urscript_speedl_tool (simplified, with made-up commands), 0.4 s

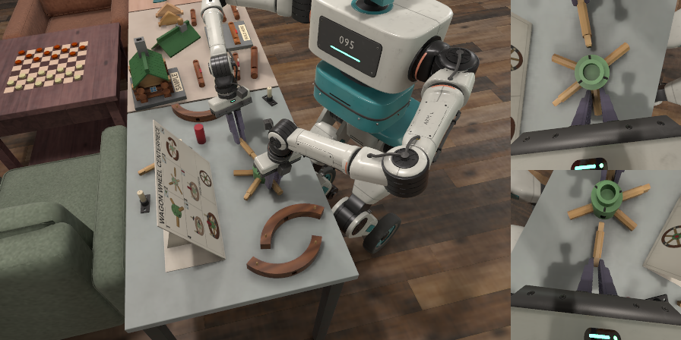R -94 876 871, 14 97 -21, -85 1 -53, 11. L 10 893 694, -11 98 18, 87 1 50, 19. Base. Camera 910, -4 77 64, 100 5 0

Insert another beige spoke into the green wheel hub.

right: speedl(in_tool([0.008, 0.004, 0.031, 0.01, 0.00, -0.02]), a=5)
right: rq_move(255)
left: speedl(in_tool([-0.002, 0.003, 0.002, 0.02, 0.00, -0.08]), a=5)
left: rq_move(255)
set_base([0.000, 0.000, 0.000])
